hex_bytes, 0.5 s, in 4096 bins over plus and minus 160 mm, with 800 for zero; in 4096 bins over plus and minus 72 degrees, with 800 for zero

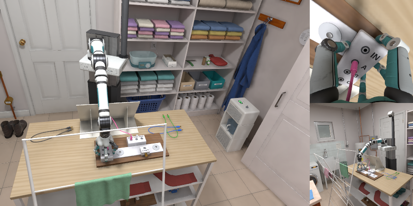R -195 1049 901, -1 100 1, -100 -1 3, 82, tips 0 -53 146, 63 -21 147, 22 31 146, -28 48 147, -74 -28 149. Base. Camera 1096, 7 57 82, 99 -12 0

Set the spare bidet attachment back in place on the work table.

80780283480F8048029508008008008008008008008008008008008007F47FF800800800800
